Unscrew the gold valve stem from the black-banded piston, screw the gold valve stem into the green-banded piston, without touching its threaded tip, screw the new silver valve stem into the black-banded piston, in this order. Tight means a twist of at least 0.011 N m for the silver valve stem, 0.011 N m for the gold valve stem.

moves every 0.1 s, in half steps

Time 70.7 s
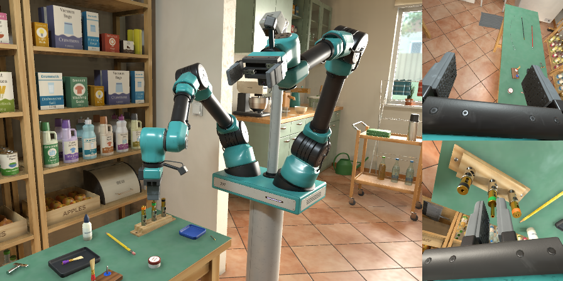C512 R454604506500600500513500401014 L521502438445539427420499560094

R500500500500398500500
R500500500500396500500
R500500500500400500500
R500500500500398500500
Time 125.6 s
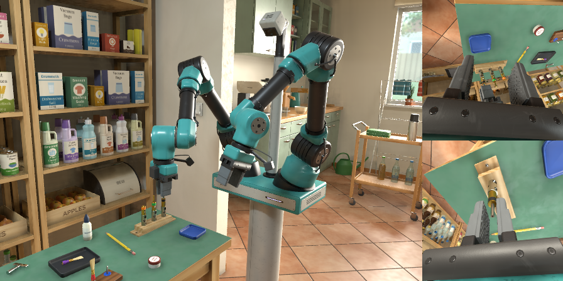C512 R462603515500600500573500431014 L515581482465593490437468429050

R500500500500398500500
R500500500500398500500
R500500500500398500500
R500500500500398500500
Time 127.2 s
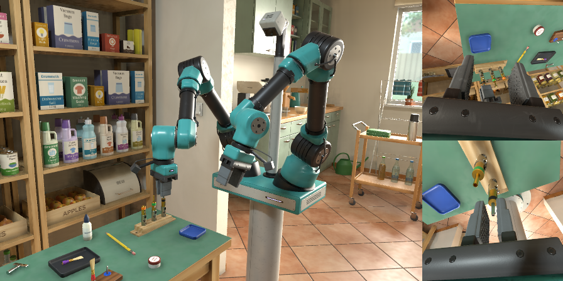C512 R462603514500600500430500571014 L515581482465593490437468429050

R500500500500400500500
R500500500500434500500
R500500500500474500500
hold
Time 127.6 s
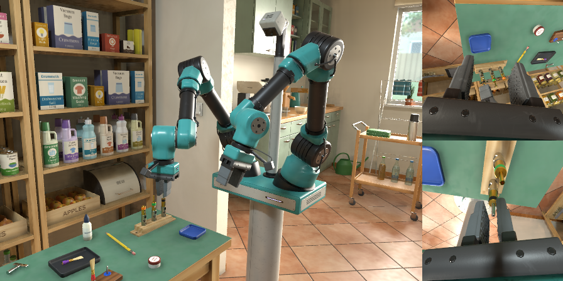C512 R462603514500600500404500529014 L515581482465593490437468429050

R500500500500500500486
hold
hold
hold
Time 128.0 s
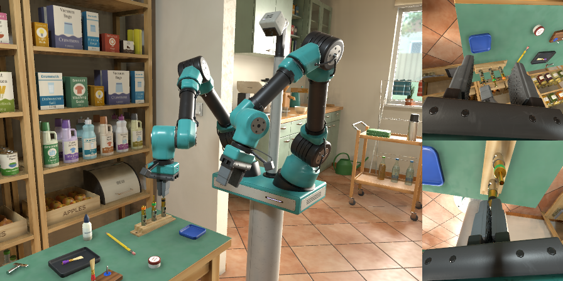C512 R462603515500600500404500529004 L515581482465593490437468429050

R502500500500504498500
R502500500500536498500
R502500500500576500500
R502500500500598500500
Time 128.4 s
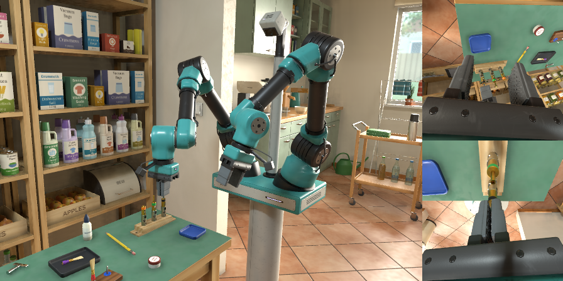C512 R462603515500600500416500554003 L515581482465593490437468429050

R502500500500604500500
R502500500500602500500
R502500500500602500500
R502500500500602500500
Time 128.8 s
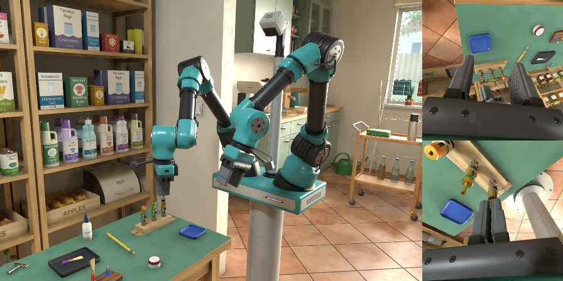C512 R462603515500600500478500598003 L515581482465593490437468429050

R502500500500602500500
R502500500500604498500
R502498500500604498500
R502498500500606500500
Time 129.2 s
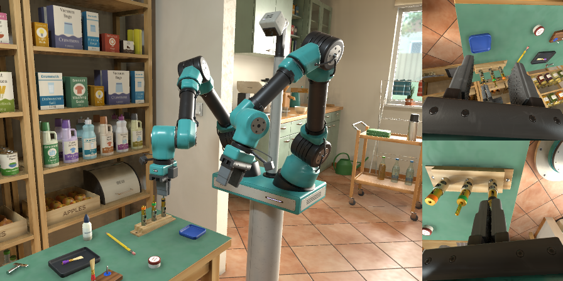C512 R462603515500600500552500585003 L515581482465593490437468429050

R502498500500604500500
R502498500500604500500
R502498500500604500500
R502498500500602498500
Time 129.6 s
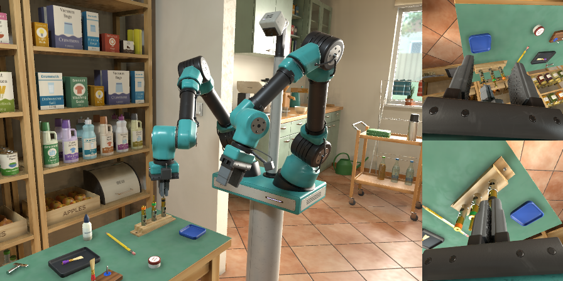C512 R462603514499600500597501524003 L515581482465593490437468429050

R502498500500602498500
R502498500500604500500
R502498500500602500500
R502498500500604500500
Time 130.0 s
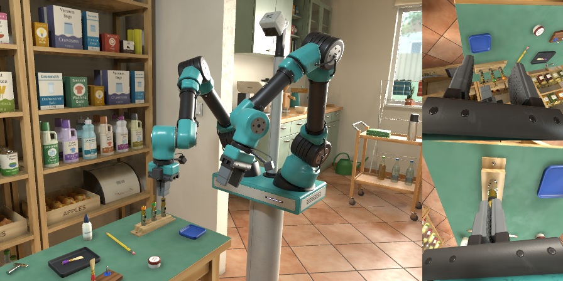C512 R462603514499600500586501449003 L515581482465593490437468429050

R502498500500602500500
R502498500500604500500
R502498500500604500500
R502498500500604500500
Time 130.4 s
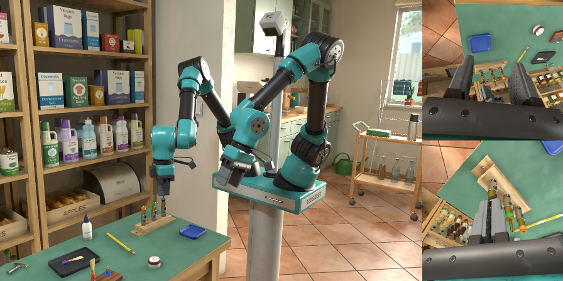C512 R461603514499600501526501403003 L515581482465593490437468429050

R502498500498602500500
R502498500498604500500
R502498500500602498500
R502498500500602498500
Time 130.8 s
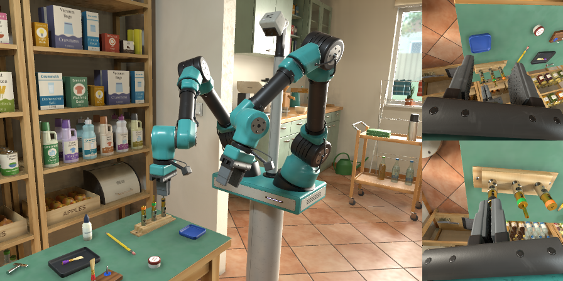C512 R461603515500600500451500413003 L515581482465593490437468429050

R502498500500604500500
R502498500500602500500
R502498500500584500511
R502498500500542500500
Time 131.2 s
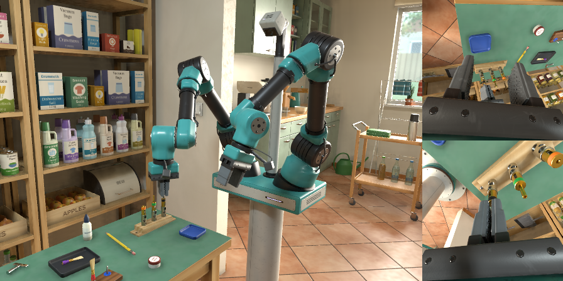C512 R461603515500600500408500461003 L515581482465593490437468429050

hold
hold
hold
hold
R500500500500458500500
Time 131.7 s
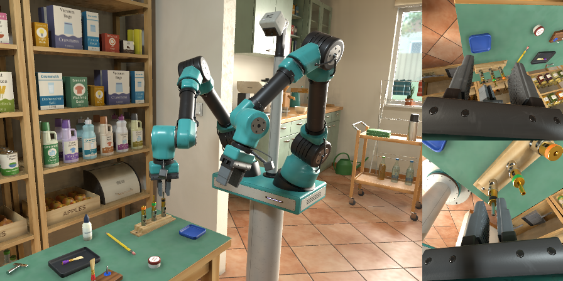C512 R462603515500600500405500467014 L515581482465593490437468429050

R500500500500416500500
R500500500500400500500
R500500500500396498500
R500500500500398498500
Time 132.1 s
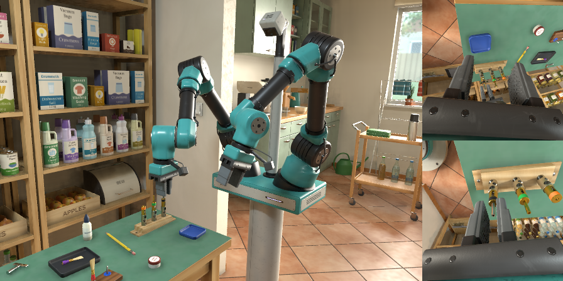C512 R462603515500600500445500416014 L515581482465593490437468429050

R500500500500398500500
R500500500500398500500
R500500500500398500500
R500500500500400500500
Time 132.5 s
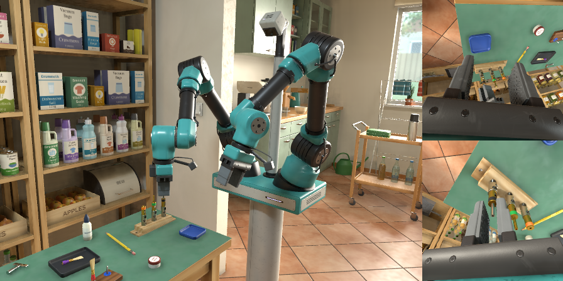C512 R462603515500600500529500404014 L515581482465593490437468429050

R500500500500398500500
R500500500500398500500
R500500500500398500500
R500500500500400500500
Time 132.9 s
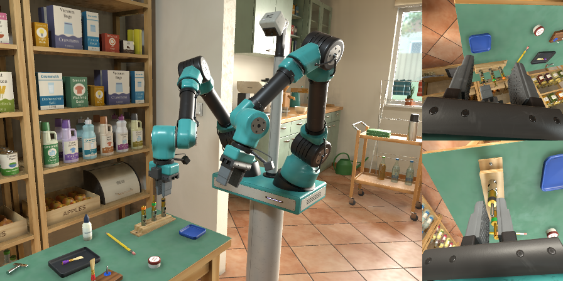C512 R462603515500600500588500452014 L515581482465593490437468429050

R500500500500398500500
R500500500500398500500
R500500500500400500500
R500500500500400500500
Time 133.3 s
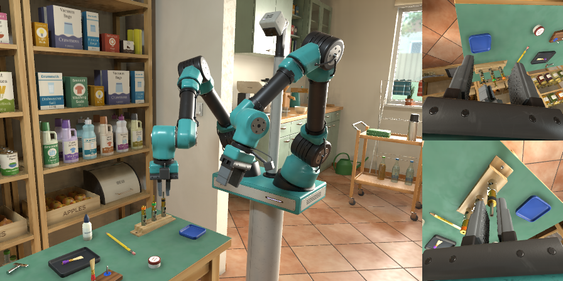C512 R462603515500600500596500527014 L515581482465593490437468429050

R500500500500398500500
R500500500500398500500
R500500500500400500500
R500500500500398500500
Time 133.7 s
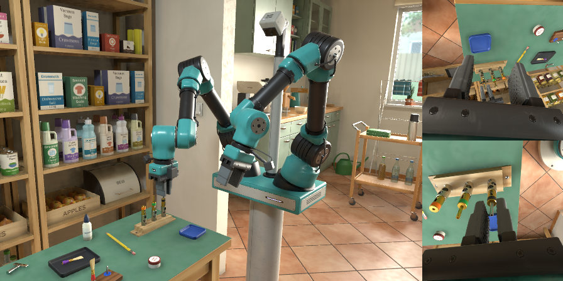C512 R462603515500600500549500587014 L515581482465593490437468429050

R500500500500398500500
R500500500500398500500
R500500500500398500500
R500500500500398500500
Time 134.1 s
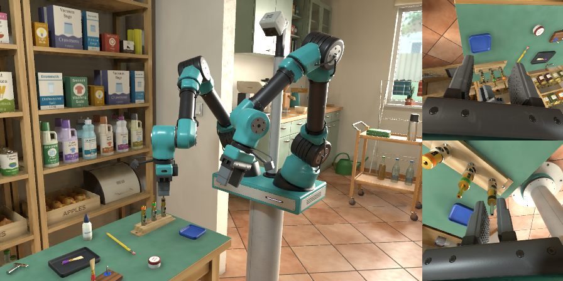C512 R462603515500600500474500597014 L515581482465593490437468429050

R500500500500400500500
R500500500500400500500
R500500500500396500500
R500500500500398500500
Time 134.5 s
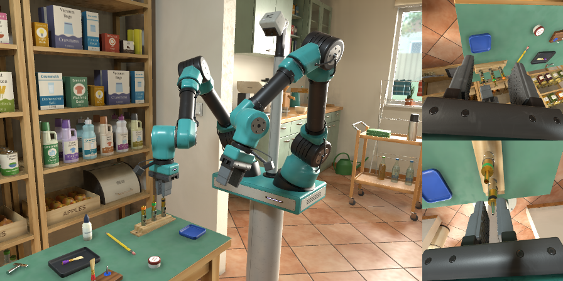C512 R462603515500600500414500551014 L515581482465593490437468429050

R500500500500426500500
R500500500500466500500
hold
R500500500500500500496
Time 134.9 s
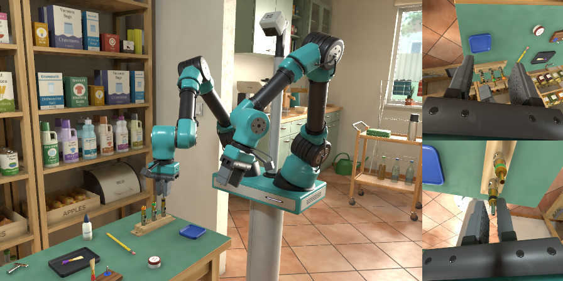C512 R462603515500600500404500529014 L515581482465593490437468429050

hold
R500500500500502500496
R500500500500502500497
hold
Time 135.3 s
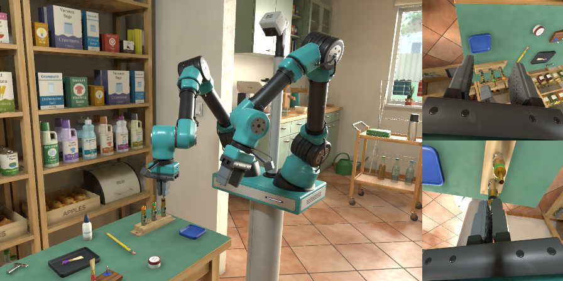C512 R462603515500600500404500529005 L515581482465593490437468429050

R500500498500500500497
hold
hold
hold
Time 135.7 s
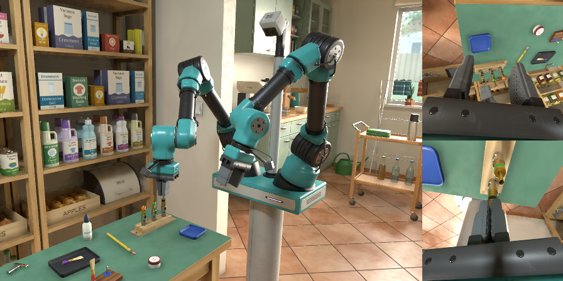C512 R462603515500600500404500529003 L515581482465593490437468429050

R500500498498526500500
R500500498498568500505
R500500498500594500500
R500500498500600500500
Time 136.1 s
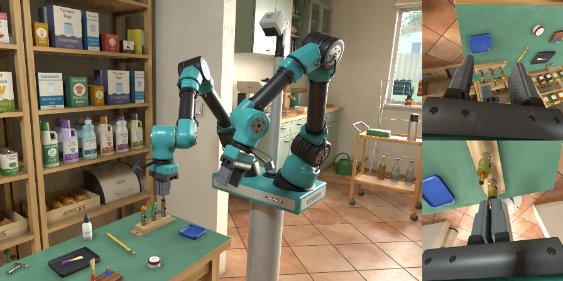C512 R462603515500600500432500573003 L515581482465593490437468429050

R500500498500602500500
R500500500498604500500
R500500500500602502500
R500500500500602500500
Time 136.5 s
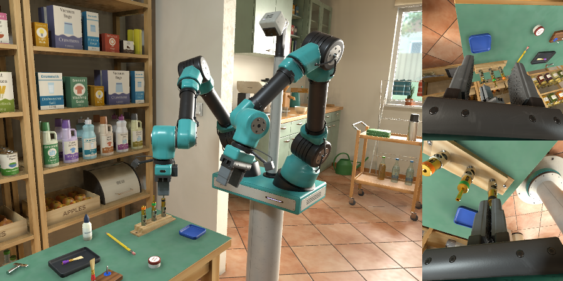C512 R462603515500600500503500600003 L515581482465593490437468429050

R500500500500600500500
R500500500500602500500
R500500500500602500500
R500500500500602500500
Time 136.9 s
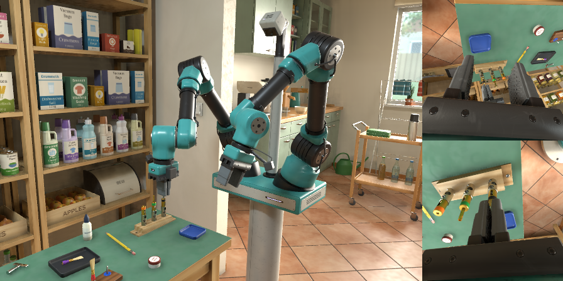C512 R462603514500600499566501575003 L515581482465593490437468429050

R500500502500600500500
R500500502500600500500
R500500502502604500500
R502500502502604498500
